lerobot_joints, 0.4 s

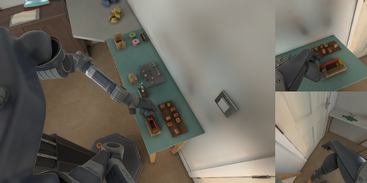R joints -47 27 79 141 -28 -106 33, 345 -328 239, 41 26 -87, 19 -96 -20, 96, tips 15 -12 123, 21 106 124, 4 106 125, -13 107 122, -28 104 102. L joints 73 40 -128 113 1 -54 81, 384 55 60, 1 -38 -93, -100 -4 0, 20, tips 15 -23 124, 16 -72 125, 6 -43 68, -10 -40 60, -22 -41 53. Torso joints 690. Base. Camera 281 -225 855, 10 49 -86, 94 -32 -8
{"right_j1.pos": -46.6, "right_j2.pos": 27.3, "right_j3.pos": 78.6, "right_j4.pos": 141.2, "right_j5.pos": -27.8, "right_j6.pos": -105.7, "right_j7.pos": 33.3, "right_grip.pos": 100, "right_thumb_x.pos": 14.9, "right_thumb_y.pos": -12.0, "right_thumb_z.pos": 123.1, "right_index_x.pos": 21.1, "right_index_y.pos": 105.6, "right_index_z.pos": 124.2, "right_middle_x.pos": 3.9, "right_middle_y.pos": 106.3, "right_middle_z.pos": 125.3, "right_ring_x.pos": -12.6, "right_ring_y.pos": 106.7, "right_ring_z.pos": 121.6, "right_little_x.pos": -28.2, "right_little_y.pos": 104.4, "right_little_z.pos": 102.2, "left_j1.pos": 72.5, "left_j2.pos": 40.3, "left_j3.pos": -127.5, "left_j4.pos": 112.9, "left_j5.pos": 1.5, "left_j6.pos": -53.7, "left_j7.pos": 80.7, "left_grip.pos": 21, "left_thumb_x.pos": 14.9, "left_thumb_y.pos": -22.6, "left_thumb_z.pos": 124.4, "left_index_x.pos": 15.6, "left_index_y.pos": -71.6, "left_index_z.pos": 125.4, "left_middle_x.pos": 6.5, "left_middle_y.pos": -43.5, "left_middle_z.pos": 68.0, "left_ring_x.pos": -9.8, "left_ring_y.pos": -40.3, "left_ring_z.pos": 60.1, "left_little_x.pos": -22.0, "left_little_y.pos": -40.5, "left_little_z.pos": 53.2, "t1.pos": 690.5, "forward.pos": 0.0, "left.pos": 0.0, "turn_left.pos": 0.0}

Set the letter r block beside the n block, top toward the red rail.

{"right_j1.pos": -46.8, "right_j2.pos": 27.2, "right_j3.pos": 78.8, "right_j4.pos": 141.1, "right_j5.pos": -27.6, "right_j6.pos": -105.6, "right_j7.pos": 33.4, "right_grip.pos": 100, "right_thumb_x.pos": 14.9, "right_thumb_y.pos": -12.0, "right_thumb_z.pos": 123.1, "right_index_x.pos": 21.1, "right_index_y.pos": 105.6, "right_index_z.pos": 124.3, "right_middle_x.pos": 3.9, "right_middle_y.pos": 106.3, "right_middle_z.pos": 125.3, "right_ring_x.pos": -12.6, "right_ring_y.pos": 106.7, "right_ring_z.pos": 121.6, "right_little_x.pos": -28.2, "right_little_y.pos": 104.3, "right_little_z.pos": 102.2, "left_j1.pos": 63.0, "left_j2.pos": 42.9, "left_j3.pos": -112.3, "left_j4.pos": 105.8, "left_j5.pos": 13.5, "left_j6.pos": -51.8, "left_j7.pos": 74.2, "left_grip.pos": 22, "left_thumb_x.pos": 15.1, "left_thumb_y.pos": -21.7, "left_thumb_z.pos": 124.3, "left_index_x.pos": 14.7, "left_index_y.pos": -72.1, "left_index_z.pos": 125.4, "left_middle_x.pos": 6.5, "left_middle_y.pos": -43.8, "left_middle_z.pos": 73.7, "left_ring_x.pos": -9.8, "left_ring_y.pos": -40.4, "left_ring_z.pos": 63.5, "left_little_x.pos": -21.5, "left_little_y.pos": -40.1, "left_little_z.pos": 57.1, "t1.pos": 690.9, "forward.pos": 0.0, "left.pos": -0.1, "turn_left.pos": 0.0}
